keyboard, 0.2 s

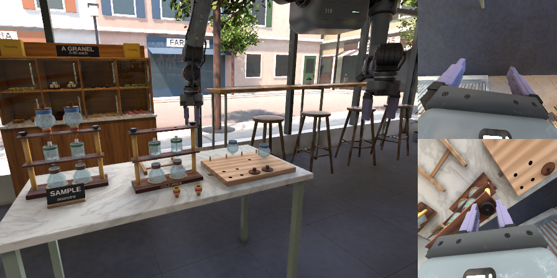R -76 196 1071, 0 100 0, 99 0 -11, 38. L 602 149 865, 0 100 0, 98 0 21, 94. Base. Camera 1181, 0 25 97, 100 2 0

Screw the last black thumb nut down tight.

R> q23
